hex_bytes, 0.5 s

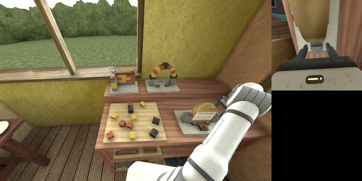R 651 616 480, -17 99 0, -5 0 100, 65. Base. Head 8 39. Camera 753, 0 63 77, 100 0 0

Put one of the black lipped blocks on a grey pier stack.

9B693749383876B3FB693800800800800800
